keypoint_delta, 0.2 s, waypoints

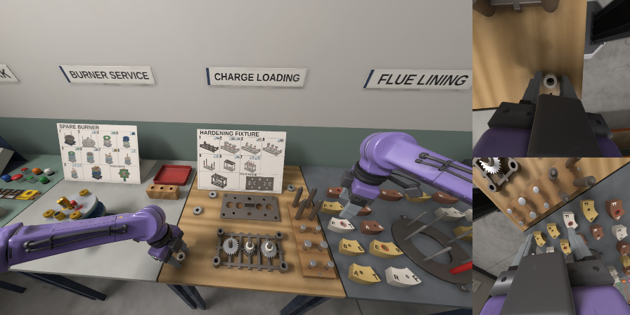R 336 417 283, 0 100 0, 45 0 89, 66. L -195 617 209, 25 97 -9, -31 0 -95, 40. Base. Camera 1484, 0 63 78, 100 0 0

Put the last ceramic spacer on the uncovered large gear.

R500500500 L500500500500501501500501501 B500500500
